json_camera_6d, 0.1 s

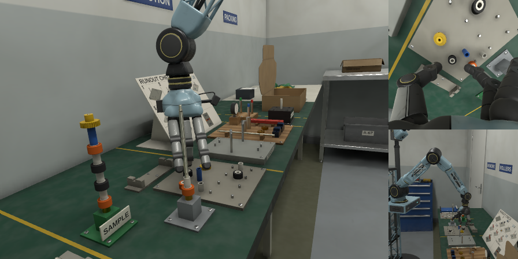R -22 66 682, 8 97 22, 16 21 -97, 52, tips 0 -39 176, 30 125 157, 0 36 178, -30 125 157. Camera 1079, -7 -96 -27
{"arm": {"position": [-0.022, 0.066, 0.682], "rotation": [0.985, -0.109, 0.137, 0.158, 0.206, -0.966], "gripper": 0.052, "thumb": [0.000, -0.039, 0.176], "index": [0.030, 0.125, 0.157], "middle": [0.000, 0.036, 0.178], "ring": [-0.030, 0.125, 0.157]}}

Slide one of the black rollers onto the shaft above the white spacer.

{"arm": {"position": [-0.022, 0.069, 0.683], "rotation": [0.985, -0.109, 0.138, 0.158, 0.207, -0.966], "gripper": 0.052, "thumb": [0.000, -0.038, 0.176], "index": [0.030, 0.125, 0.157], "middle": [0.000, 0.036, 0.178], "ring": [-0.030, 0.124, 0.157]}}
